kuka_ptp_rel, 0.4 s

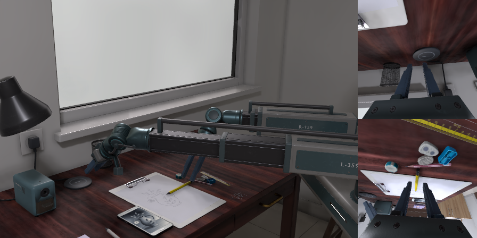R joints 14 6 12 34 -73 -67, 556 -165 38, 41 45 -79, -74 68 -1, 30. L joints -16 159 198 27 -51 -39, 899 -167 63, 51 -52 -69, 71 70 0, 28. Torso joints 488. Camera 626 1094 608, -3 -96 -27, -100 2 1

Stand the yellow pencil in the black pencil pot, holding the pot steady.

R: PTP_REL {A1 -1.48, A2 6.0, A3 6.0, A4 -3.68, A5 -1.16, A6 2.55}
